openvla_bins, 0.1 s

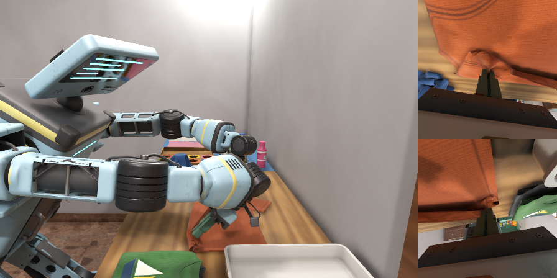R -30 252 759, -70 70 14, 3 22 -97, 3. L 21 194 998, -46 83 31, -25 22 -94, 4. Base. Camera 455, 2 -98 -22

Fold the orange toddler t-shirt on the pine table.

128 128 128 128 128 129 0 128 129 128 128 128 128 2 128 128 128
